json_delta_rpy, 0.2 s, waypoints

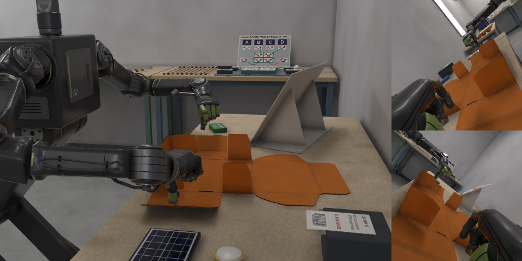R 447 -268 71, 11 49 -87, 16 85 50, 29, tips 17 16 107, 16 77 108, 7 44 74, -10 40 66, -21 39 59. L 422 267 70, 15 -48 -87, -26 83 -50, 29, tips 17 -16 107, 16 -76 108, 7 -43 74, -9 -40 66, -21 -39 60. Base. Camera 629 -1134 434, -16 95 -25, 99 16 -2

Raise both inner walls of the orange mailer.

{"right": {"position": {"x": 0.0, "y": 0.1, "z": 0.2}, "grip": 0.29, "thumb": {"thumb_x": -0.4, "thumb_y": 0.7, "thumb_z": 0.1}, "index": {"index_x": 0.0, "index_y": 0.1, "index_z": 0.0}, "middle": {"middle_x": 0.0, "middle_y": 0.0, "middle_z": 0.1}, "ring": {"ring_x": 0.0, "ring_y": 0.0, "ring_z": 0.1}, "little": {"little_x": 0.5, "little_y": 0.5, "little_z": 0.1}}, "left": {"position": {"x": 0.1, "y": -0.1, "z": 0.3}, "grip": 0.29, "thumb": {"thumb_x": 0.1, "thumb_y": 0.1, "thumb_z": -0.2}, "index": {"index_x": 0.0, "index_y": -0.1, "index_z": 0.0}, "middle": {"middle_x": 0.0, "middle_y": 0.0, "middle_z": 0.1}, "ring": {"ring_x": 0.0, "ring_y": -0.1, "ring_z": 0.0}, "little": {"little_x": 0.2, "little_y": 0.0, "little_z": 0.0}}}
